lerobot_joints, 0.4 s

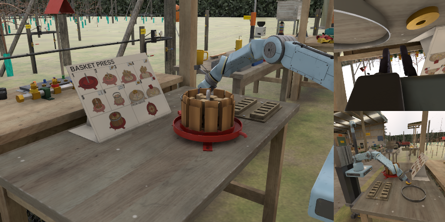R joints 30 71 4 45 33 45 95, 808 -303 865, 67 18 -72, -25 97 0, 22. Torso joints 506. Base. Camera 93 908 1256, 56 -76 -32, -81 -59 -1
{"j1.pos": 29.9, "j2.pos": 71.4, "j3.pos": 3.7, "j4.pos": 44.8, "j5.pos": 32.5, "j6.pos": 44.7, "j7.pos": 94.7, "grip.pos": 30, "t1.pos": 506.2, "forward.pos": 0.0, "left.pos": 0.0, "turn_left.pos": 0.0}

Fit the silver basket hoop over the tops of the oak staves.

{"j1.pos": 30.1, "j2.pos": 72.8, "j3.pos": 4.5, "j4.pos": 44.9, "j5.pos": 33.5, "j6.pos": 43.1, "j7.pos": 93.6, "grip.pos": 30, "t1.pos": 506.3, "forward.pos": 0.0, "left.pos": 0.1, "turn_left.pos": 0.0}
